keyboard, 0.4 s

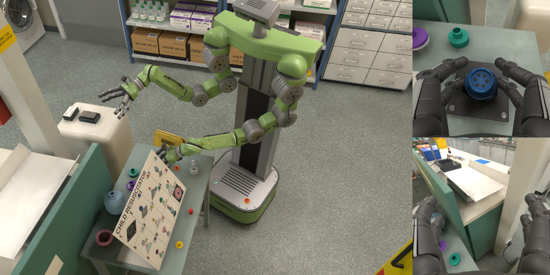R -440 1023 1127, -74 28 -62, -64 0 77, 126, tips 18 -74 147, 18 74 147, -18 74 147, -18 -74 147. L -251 1339 1052, -79 60 10, 12 0 99, 39, tips 18 27 146, 18 -27 147, -18 -31 147, -18 31 147. Base. Camera 1392, 0 74 67, 100 0 0

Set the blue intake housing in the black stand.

L> f2 z27 thumb 0 14 0 index 0 -13 0 middle 0 -14 6 ring 0 13 5
